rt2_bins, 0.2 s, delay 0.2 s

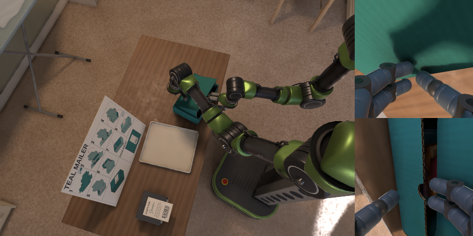R 442 -58 74, 60 3 -80, 80 4 60, 33, tips 0 -25 146, 12 26 147, -12 24 147. L 598 -43 100, -11 -48 -87, 49 74 -47, 3, tips 0 11 146, 12 -10 146, -12 -9 147. Base. Camera 307 486 1197, 20 -31 -93, -86 -52 -1

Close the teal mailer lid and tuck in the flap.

0 125 128 128 128 128 128 180 128 128 128 128 128 128 128 128 128 128 128 128 128 128 128 243 128 128 128 128 128 128 128 128 128 128 128 128
